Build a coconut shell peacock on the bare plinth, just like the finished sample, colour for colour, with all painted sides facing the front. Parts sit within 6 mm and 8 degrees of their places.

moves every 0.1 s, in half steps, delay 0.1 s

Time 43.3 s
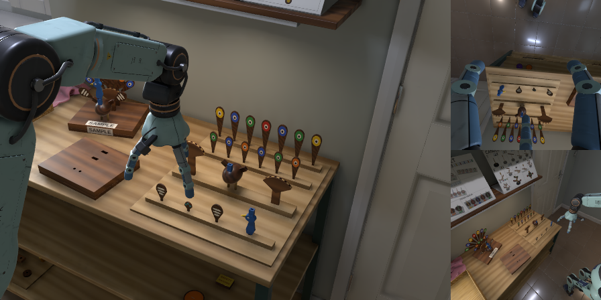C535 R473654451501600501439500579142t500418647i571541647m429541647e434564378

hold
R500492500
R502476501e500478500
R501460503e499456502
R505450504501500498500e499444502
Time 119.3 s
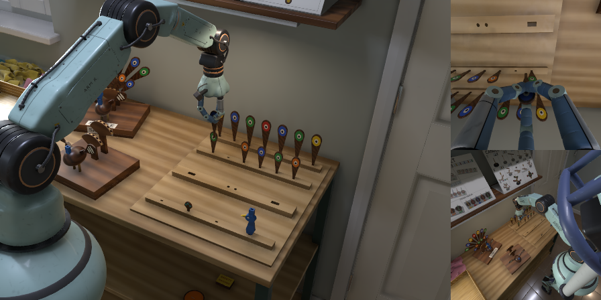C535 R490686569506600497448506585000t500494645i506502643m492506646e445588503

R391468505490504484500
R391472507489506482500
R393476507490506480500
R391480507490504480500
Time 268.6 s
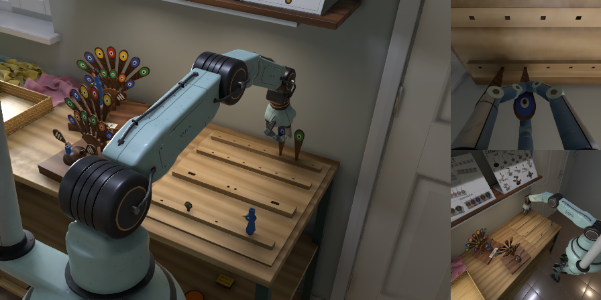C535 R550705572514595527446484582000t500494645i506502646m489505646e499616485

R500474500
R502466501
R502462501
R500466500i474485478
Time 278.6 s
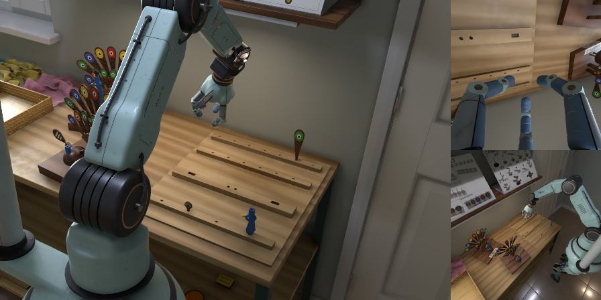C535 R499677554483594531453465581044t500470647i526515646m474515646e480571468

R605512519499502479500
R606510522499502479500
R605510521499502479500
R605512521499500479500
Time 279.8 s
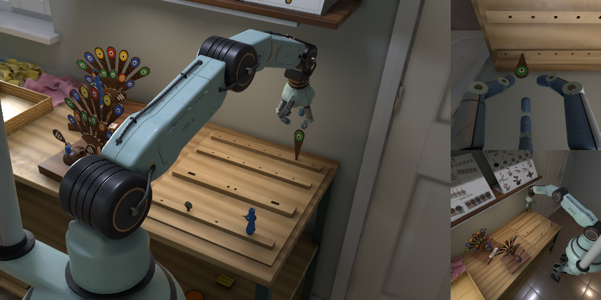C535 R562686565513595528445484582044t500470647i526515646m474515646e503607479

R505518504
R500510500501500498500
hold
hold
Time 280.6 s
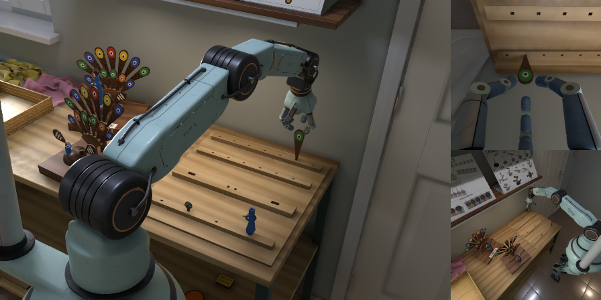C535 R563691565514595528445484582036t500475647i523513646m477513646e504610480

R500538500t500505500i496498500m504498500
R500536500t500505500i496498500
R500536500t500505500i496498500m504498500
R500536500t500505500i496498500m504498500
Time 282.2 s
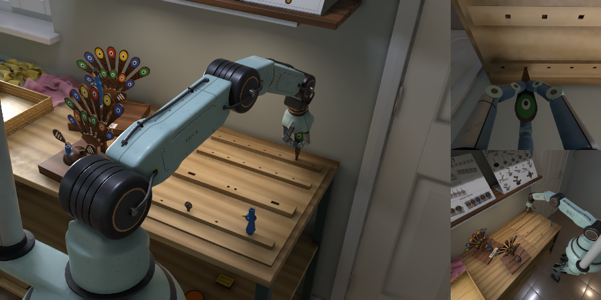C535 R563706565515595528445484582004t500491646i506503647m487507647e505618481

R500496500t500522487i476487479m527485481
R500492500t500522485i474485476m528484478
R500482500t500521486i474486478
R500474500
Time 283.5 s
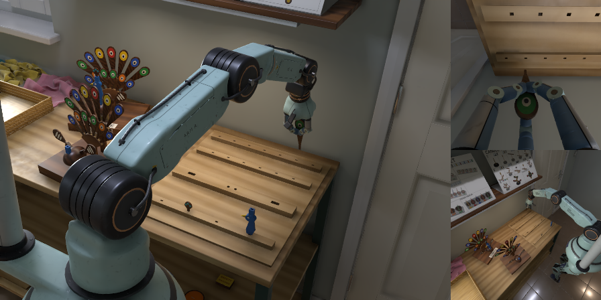C535 R563695565515595528445484582000t500495645i505503645m490506645e504611480

R497484501
R492468499
R472458497501500503500
R447456495500500506500
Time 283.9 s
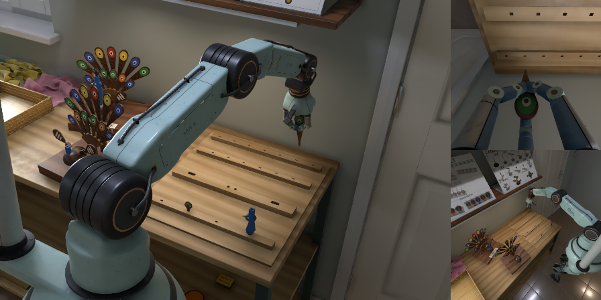C535 R560689565514595529445483582000t500495645i505503645m490506645e502605479

R421458491501500509500
R407464489502500513500
R399468486505498518500
R399476486505498523500
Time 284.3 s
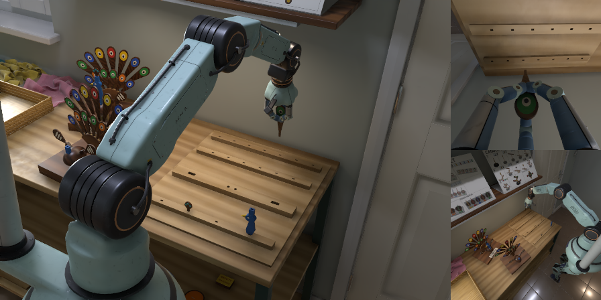C535 R540681563506595531447476581000t500495645i505503645m490506645e494589476

R400482485506498527500
R396486483505498529500
R399490482505498529500
R397494481507498530500
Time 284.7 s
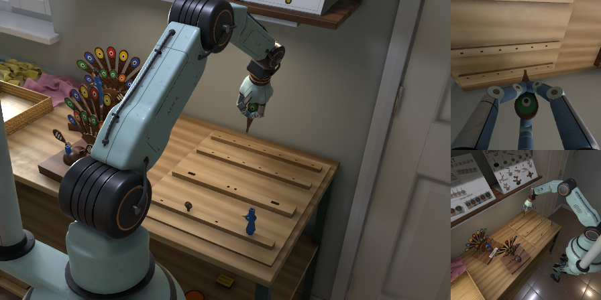C535 R518678559487593536452463579000t500495645i505503645m490506645e488578471

R397498481507498530500
R397500479505498529500
R397500479507498530500
R397502481507498530500
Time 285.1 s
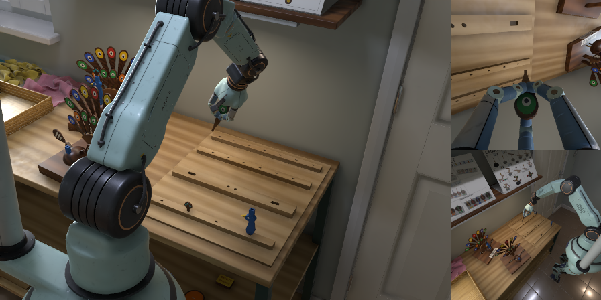C535 R497677556470587539459451577000t500495645i505503645m490506645e484573469

R397504481507498530500
R394506483507496530500
R396506483508496528500
R395506485508498528500
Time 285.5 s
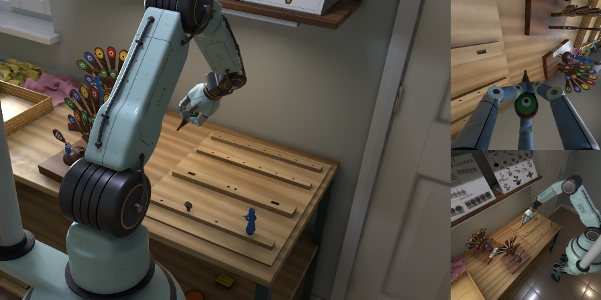C535 R474678552453577543469440573000t500495645i505503645m490506645e479570467

R395506487506498527500
R394506489505498525500
R396508492505498518500
R397510494506498514500
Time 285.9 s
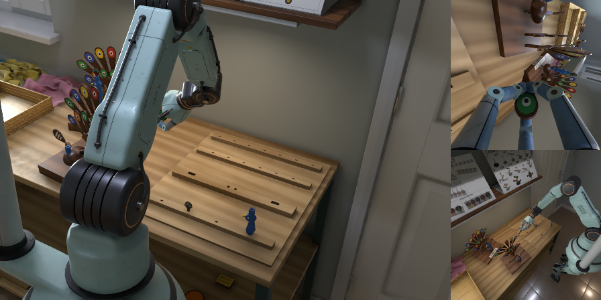C535 R451679549440565546480432571000t500495645i505503645m490506645e474570469

R413516501503500509500
R432522508502500507500
R457520509
R480514510
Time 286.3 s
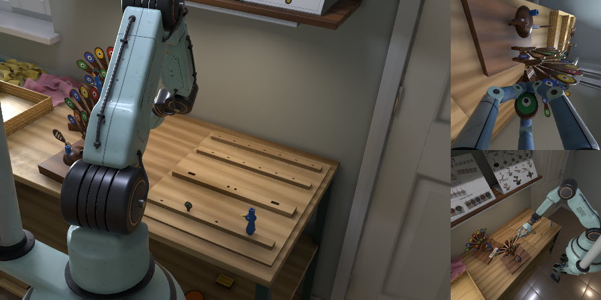C535 R433683550436560547484429569000t500495645i505503645m490506645e466572474

R492508506
hold
hold
R500500500
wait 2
R497500501
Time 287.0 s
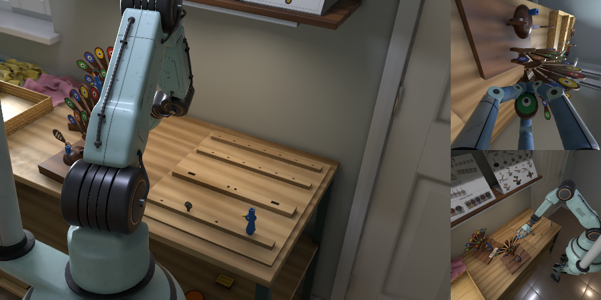C535 R432684551435560547484429569000t500495645i505503645m490506645e466573475

R496498507
R495498509500498500500
R495500509
R495500509500498500500
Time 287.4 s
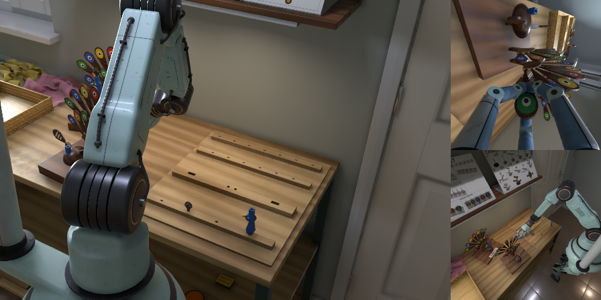C535 R431684552435560546483429569000t500495645i505503645m490506645e465574476

R494502506
R495504503
R497504503
R497504503
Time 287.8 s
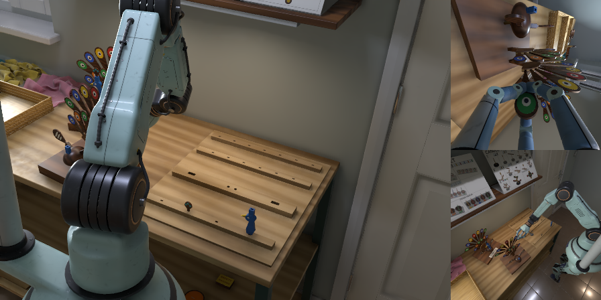C535 R430684553435560546483429569000t500495645i505503645m490506645e465575477

R497504503
R495504503
R495504503
R494504504
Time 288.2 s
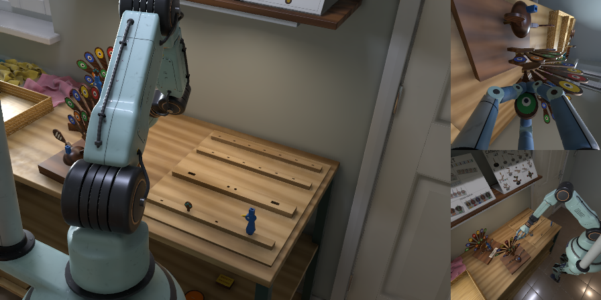C535 R429685554435560546483429569000t500495645i505503645m490506645e464575477

R494506504
R492506504
R492506504
R493506502
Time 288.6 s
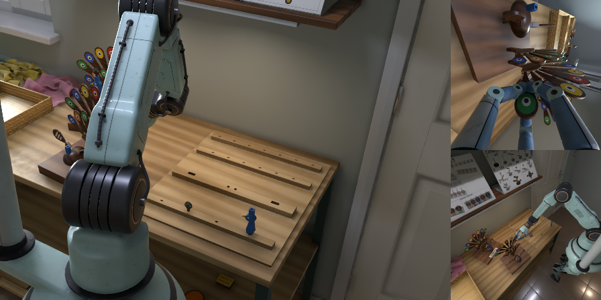C535 R427687555435560546483429569000t500495645i505503645m490506645e463577479

R495506503
hold
hold
hold
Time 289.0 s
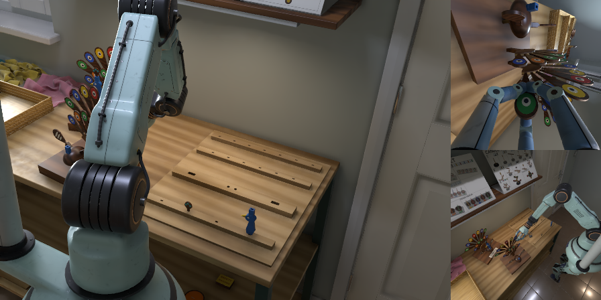C535 R427687555435560546483429569000t500495645i505503645m490506645e463577479

hold
hold
Rt500514492i483490487m518490488
Rt500503499i496497498m505497498
R500500500t500498500i501501500m499501500
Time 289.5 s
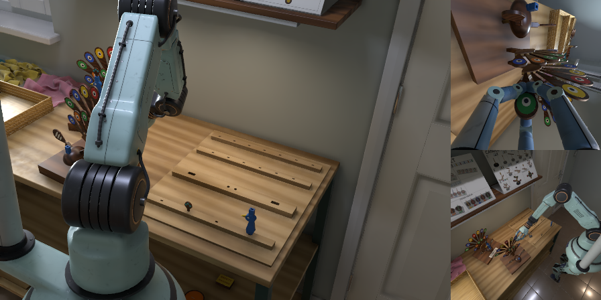C535 R427687555435560546483429569000t500494645i506503646m490506646e463577479

Rt500497500i503502500m497502500
R501502498t500493500i506504500m495503500
R504500495t500484500i514508500m485508500
R517498487t500484501
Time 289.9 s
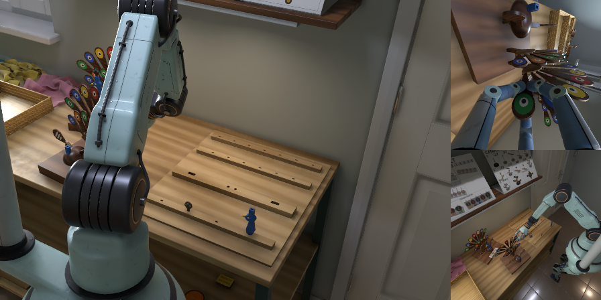C535 R427687554435560546483429569015t500486646i512507646m484509646e463577479

R530498480i510506501m493504501
R542498474m500501500
R550496468t500498500m502499500
R559494460497500497500
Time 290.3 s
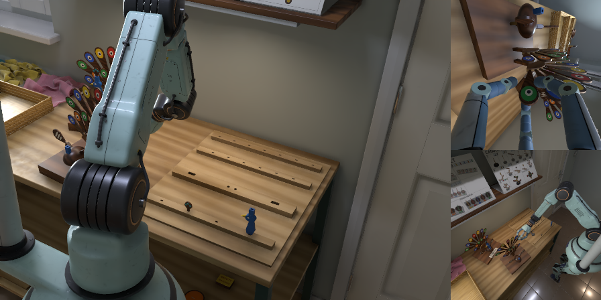C535 R434687550435560546483429569035t500475647i521512647m476514647e467576477

R564494451494498492500
R566498444489498482500i501500500
R566500439483496474500
R560504439479496468500
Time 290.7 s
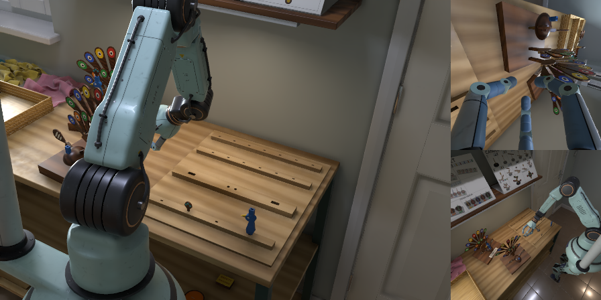C535 R450686537442571541474437573036t500474646i522513647m477513646e473568468

R554508442477496467500
R548512442477496467500
R548516444479496466500
R544520443479496466500
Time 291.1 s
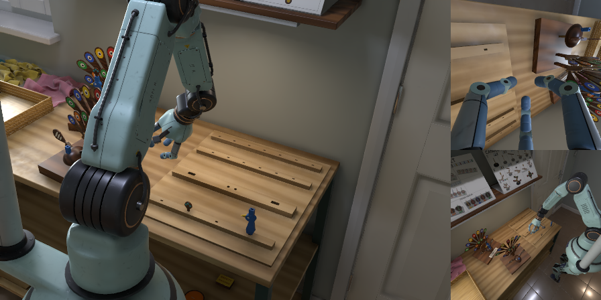C535 R461689525458586529461454580036t500474646i523513647m477513646e472563463

R543522445479496466500
R541526444478496465500
R541530444478496465500
R539540443479498466500
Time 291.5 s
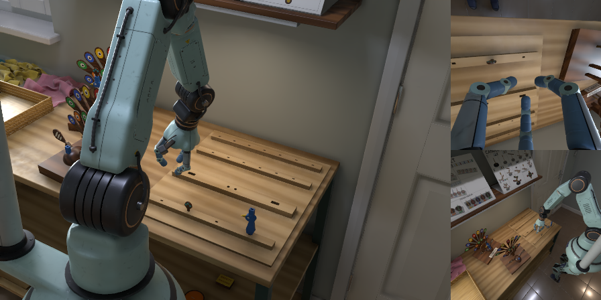C535 R472695511482598512450480584036t500474646i523513647m477513646e470560460

R538552447481498469500
R529560457485498476500
R518560470490498484500
R509546484
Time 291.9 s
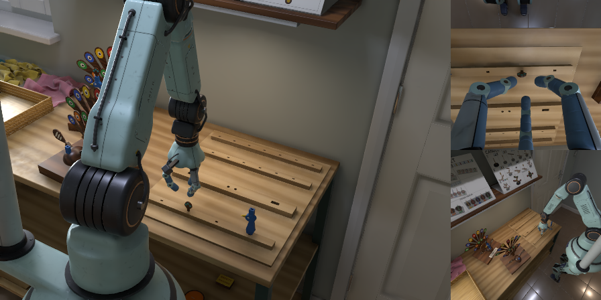C535 R479706502498600502447497585036t500474646i523513647m477513646e470564464

R504528495499500496500
R501514498
hold
hold
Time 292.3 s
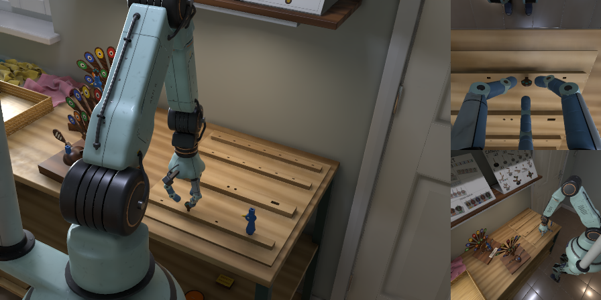C535 R479711500501600501447500585036t500474646i523513647m477513646e471568469

R502500501
hold
hold
R497504501t500505500i495497500m504498500
R497508503
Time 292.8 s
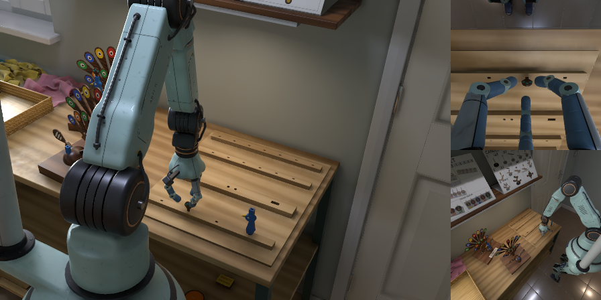C535 R479712500501600501447500585035t500475646i522512647m478513646e471568469

R497512503502500501500i495497500m504498500
R499516502t500505500i495497499m504498500
R501518498i495497500m504498500
R500518500t500505500i495498500m504498500
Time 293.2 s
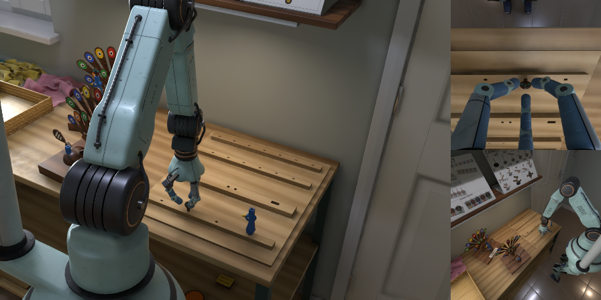C535 R479715501501600502447499585022t500481646i516509647m482510646e472571471

R500516500t500505500i496498500m504498500
R500512500t500505500i495497500m504498500
R500508500t500505500i495497500m504497500
R500504500t500505500i495497500m504497500
